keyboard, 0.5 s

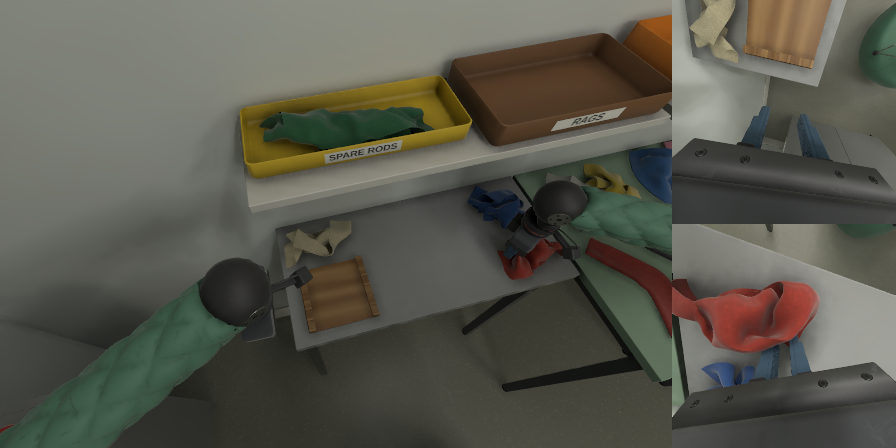R 424 722 360, 0 100 1, -72 1 -69, 15. L -145 593 175, -3 98 17, 21 18 -96, 40. Base. Camera 748, -2 85 52, 100 3 0

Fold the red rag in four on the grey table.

R> d1 r19 w6 e16 z13
